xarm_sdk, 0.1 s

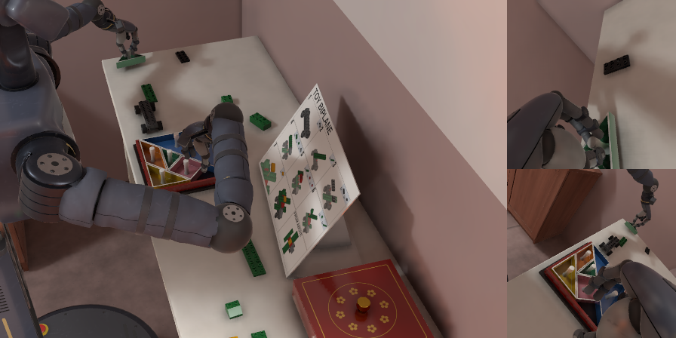R 409 52 180, -1 3 -100, -30 95 3, 46, tips 15 16 124, 24 78 125, 6 78 126, -10 40 66, -21 39 59. L 375 783 60, 0 0 -100, -87 -50 0, 8, tips 15 -33 124, 23 -56 125, 7 -57 125, -10 -40 64, -21 -40 58. Camera 108 -1206 1304, 25 70 -67, 94 -33 1
right.set_servo_cartesian([409.1, 51.8, 179.6, 178.2, -0.2, -162.5])
right.set_gripper_position(409)
right.move_thumb(14.8, 16.4, 124.4)
right.move_index(24.1, 77.6, 125.5)
right.move_middle(6.1, 77.6, 125.6)
right.move_ring(-10.1, 40.5, 66.0)
right.move_little(-21.2, 38.6, 59.4)
left.set_servo_cartesian([375.4, 783.0, 59.9, -179.8, 0.2, -60.2])
left.set_gripper_position(74)
left.move_thumb(15.1, -32.9, 124.0)
left.move_index(23.4, -55.7, 125.3)
left.move_middle(6.6, -56.7, 125.0)
left.move_ring(-9.8, -40.0, 63.6)
left.move_little(-21.2, -39.6, 57.5)

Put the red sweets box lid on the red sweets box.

right.set_servo_cartesian([432.1, 7.8, 196.5, 178.7, -0.5, -173.5])
right.set_gripper_position(411)
right.move_thumb(14.8, 15.8, 124.3)
right.move_index(24.1, 77.7, 125.5)
right.move_middle(6.0, 77.7, 125.5)
right.move_ring(-10.1, 40.7, 65.7)
right.move_little(-20.9, 38.6, 59.4)
left.set_servo_cartesian([376.2, 778.8, 98.7, -179.8, 0.2, -60.2])
left.set_gripper_position(0)
left.move_thumb(16.1, -40.3, 121.3)
left.move_index(22.4, -52.4, 123.5)
left.move_middle(5.6, -52.3, 123.1)
left.move_ring(-9.8, -40.0, 60.7)
left.move_little(-21.0, -39.5, 56.4)
